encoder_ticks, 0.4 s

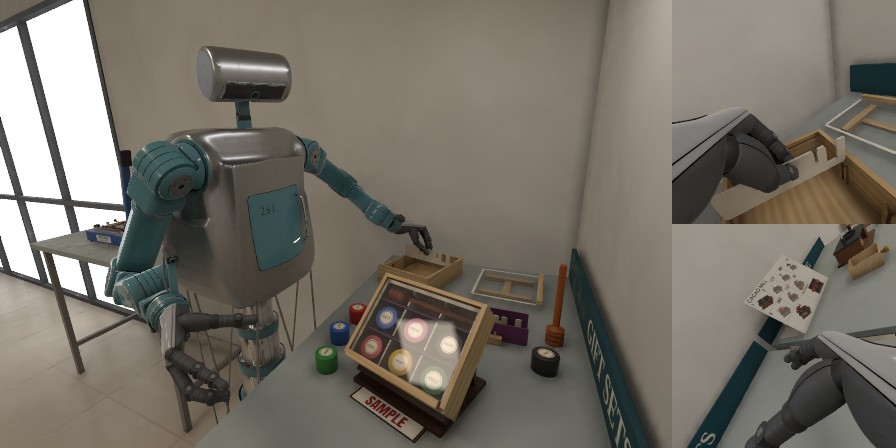R joints -34 3 34 142 32 -36 88, 349 -388 208, 90 41 -17, 35 -90 -27, 96, tips 15 -12 123, 21 106 124, 4 106 125. L joints -10 65 -20 126 -5 -78 131, 398 434 91, 51 -3 -86, -33 -93 -16, 0, tips 15 -41 124, 19 -53 125, 4 -52 125. Torso joints 402. Base. Camera 694 -676 499, -49 83 -26, 87 49 -5
1659,2086,2430,3660,2412,1639,3053,96,15,-12,123,21,106,124,4,106,125,1930,2789,1823,3483,1986,1158,3540,0,15,-41,124,19,-53,125,4,-52,125,402,0,0,2048

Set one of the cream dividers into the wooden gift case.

1659,2086,2430,3660,2412,1639,3053,96,15,-12,123,21,106,124,4,106,125,1928,2753,1801,3439,1944,1190,3544,0,16,-68,111,19,-35,116,5,-43,120,402,0,0,2048
